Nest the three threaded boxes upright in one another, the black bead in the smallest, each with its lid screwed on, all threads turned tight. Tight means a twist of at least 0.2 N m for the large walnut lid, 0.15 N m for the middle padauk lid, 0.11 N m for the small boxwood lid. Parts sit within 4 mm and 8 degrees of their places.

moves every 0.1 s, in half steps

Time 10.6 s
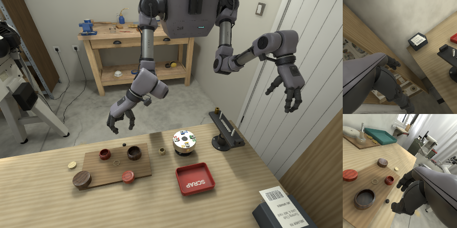C540 R453623371498600492404496471037t515520624i523573626m505572625r489540566l473538560e470611458 L609594384500600500473500596096t515512623i526395624m505394625r489460566l473462560e574593464

R487544486515556495500t500509500i499494500m500495500
R489548488513546495500t500503500i499494500m500495500
R495550495507526496500t500503500
R498544498t500502499i500497499m500498499
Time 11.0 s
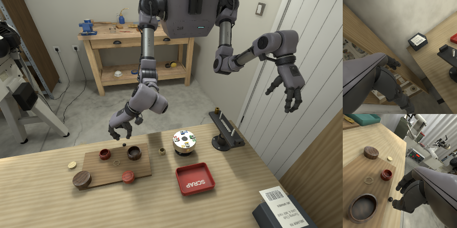C540 R451633369500600500400500499025t515526624i522566626m505566625r489540566l473538560e472606448 L609594384500600500473500596096t515512623i526395624m505394625r489460566l473462560e574593464

R500528502t501511497i500494498m500495498r500500498l500500498
Rt500502500i500501500m500499500r500501500l500500499
R500500498500500500500t500502500i500499500m500498500r500500499
Rt500506499i500497499m500496499r500500498l500500498
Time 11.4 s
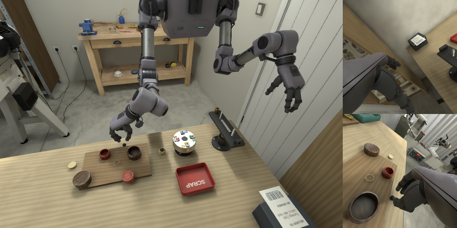C540 R451635369500600500400500499018t515531624i522564625m505564625r489540565l473538559e472606449 L609594384500600500473500596096t515512623i526395624m505394625r489460566l473462560e574593464

Rt500498501i500501500m500501501r500500501l500500501
Rm500503501
Rr500500502
hold
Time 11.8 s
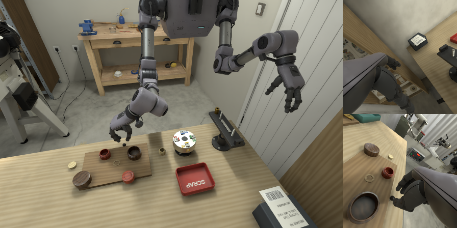C540 R451635369500600500400500499021t515529624i522565625m505565625r489540566l473538560e472606449 L609594384500600500473500596096t515512623i526395624m505394625r489460566l473462560e574593464

R500508502500498500500
R498522502500494500500
R497530505500494500500
R498530502
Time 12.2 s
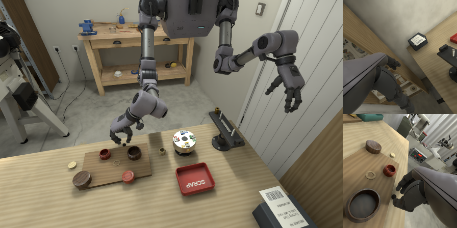C540 R450640370500600500400500495021t515529624i522565625m505566625r489540566l473538560e472607451 L609594384500600500473500596096t515512623i526395624m505394625r489460566l473462560e574593464

R500530502
R500528500
R500520500
R500510500
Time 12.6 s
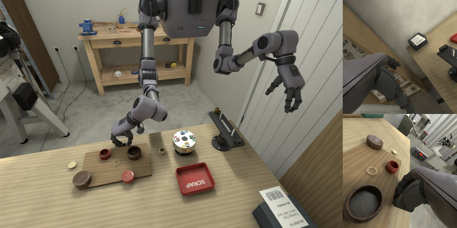C540 R450644370500600500400500495021t515529624i522565625m505566625r489540566l473538560e472608452 L609594384500600500473500596096t515512623i526395624m505394625r489460566l473462560e574593464

hold
hold
Rt500502500i500499500m500498500
R500504500t500505500i500496500m500495500
hold
